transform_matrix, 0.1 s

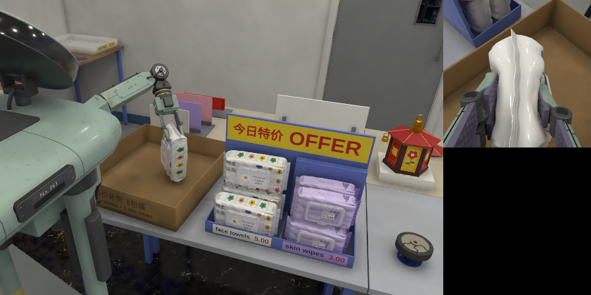R 735 -41 960, -49 -48 -73, -69 72 0, 38. Base. Camera -355 -568 1570, 84 26 -48, 31 -95 3
matrix: -0.524 -0.694 -0.494 0.735 -0.505 0.720 -0.475 -0.041 0.685 0.000 -0.728 0.960; gripper: 0.038
base: 0.000 0.000 0.000

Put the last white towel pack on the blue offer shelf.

matrix: -0.503 -0.706 -0.498 0.735 -0.501 0.708 -0.498 -0.041 0.704 -0.001 -0.710 0.948; gripper: 0.031
